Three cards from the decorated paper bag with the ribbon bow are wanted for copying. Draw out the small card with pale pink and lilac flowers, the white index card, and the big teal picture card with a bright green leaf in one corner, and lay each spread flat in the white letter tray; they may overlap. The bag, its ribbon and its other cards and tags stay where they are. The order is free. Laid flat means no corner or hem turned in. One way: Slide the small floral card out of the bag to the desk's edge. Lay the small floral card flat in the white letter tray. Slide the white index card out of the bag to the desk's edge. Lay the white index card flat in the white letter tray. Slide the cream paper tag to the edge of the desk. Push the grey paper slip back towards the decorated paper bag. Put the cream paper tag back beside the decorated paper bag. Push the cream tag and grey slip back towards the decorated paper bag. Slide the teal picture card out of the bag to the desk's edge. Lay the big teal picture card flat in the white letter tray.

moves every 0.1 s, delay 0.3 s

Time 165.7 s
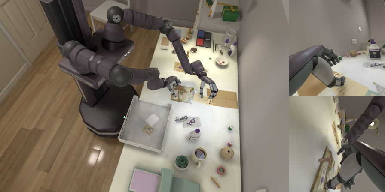C556 R558773446569571484534487593068t515484639i515599641m506535580r491532570l478531562e470664389 L607772428495560420442563551051t515491640i521425641m504425641r488425636l472423621e536704533

hold
hold
hold
Re503496506
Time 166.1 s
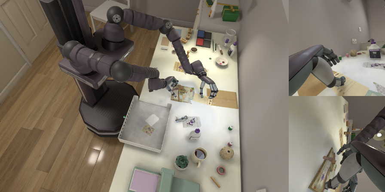C556 R556774446571569486520500598068t515484639i515600641m506535580r491532570l478531562e471660391 L607772428495560420442563551051t515491640i521425641m504425641r488425636l472423621e536704533

Re507491514
Re511486523
Re512482528
R499499500e513481533
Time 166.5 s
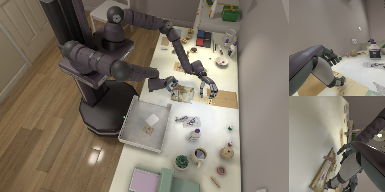C556 R556774446571569486519500598068t515484639i515600641m506535580r491532570l478531562e471660391 L607772428495560420442563551051t515491640i521425641m504425641r488425636l472423621e536704533

Re514482538
R499499500e513482540
Re511486537
hold
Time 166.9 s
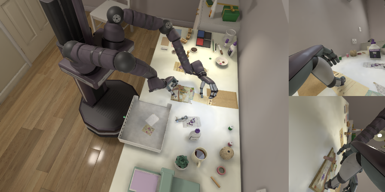C556 R556774446571569486519500598068t515484639i515600641m506535580r491532570l478531562e475654399 L607772428495560420442563551051t515491640i521425641m504425641r488425636l472423621e536704533

hold
hold
hold
hold
